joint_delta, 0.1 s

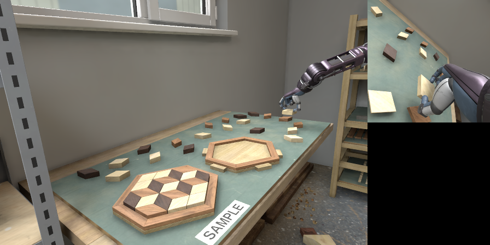R joints 101 49 -117 100 -122 50 -112, 572 -200 90, 1 1 -100, 100 -2 1, 21, tips 14 16 91, 14 61 91, 5 38 53, -8 36 47, -18 35 43. Torso joints 590. Base. Camera 46 862 359, 75 -61 -26, -65 -76 -5

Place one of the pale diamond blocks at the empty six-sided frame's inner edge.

R500500500500500500500485t500507498i501493498m500500500r500500500l500500500 B500500501
